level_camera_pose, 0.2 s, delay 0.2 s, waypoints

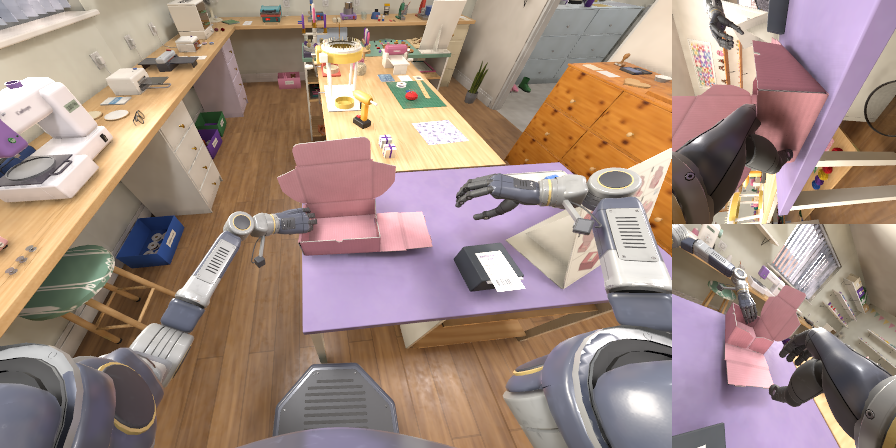R 348 432 395, -42 88 20, -80 -47 37, 47, tips 15 16 124, 21 78 126, 4 78 125, -12 78 121, -27 81 109. L -98 598 474, 22 72 66, -97 22 9, 3, tips 13 -36 123, 20 -53 125, 5 -54 125, -12 -55 121, -28 -56 110. Base. Head -2 51. Camera 1427, 0 78 62, 100 0 0
R587608349458588520420453537047t500500500i500500500m500500500r500500500l500500500 L475650369522572566403522509003t500500500i500500500m500500500r500500500l500500500 B500500500 E500500

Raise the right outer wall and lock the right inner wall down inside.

L475651369530569566406532509000t505460478i499524487m500512493r500504498l501502499
